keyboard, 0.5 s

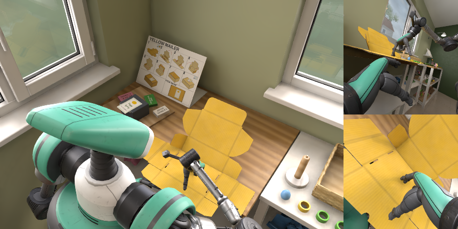R 68 1057 743, -7 98 -20, 35 21 91, 96, tips 15 -12 123, 24 105 124, 6 102 125, -10 40 67, -21 39 60. L -106 1143 705, 75 30 -59, -63 58 -51, 96, tips 15 12 123, 23 -106 124, 7 -106 125, -10 -40 66, -21 -39 60. Base. Camera 1886, -1 67 74, 100 1 0

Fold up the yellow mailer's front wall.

R> d3 r13 w8 k14 j6 middle 0 4 -1 L> d16 r64 s1 j10 index 1 0 0
